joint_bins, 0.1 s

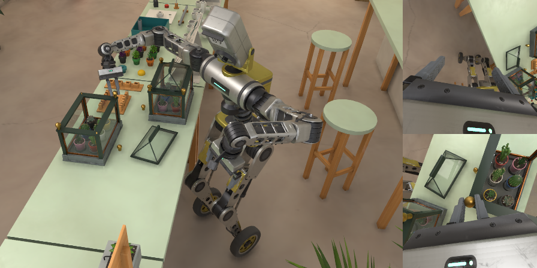R joints 83 89 -84 86 -56 82 -81, 392 -439 214, 15 55 -82, 96 -27 0, 23. L joints -35 117 51 83 -54 100 -162, 419 375 382, 0 -26 -97, 0 -97 26, 110. Torso joints 398. Base. Camera 1031 1019 1315, -48 -58 -66, -79 61 4

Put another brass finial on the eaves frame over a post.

127 128 127 128 128 127 127 0 128 128 128 128 128 128 128 255 128 128 128 128
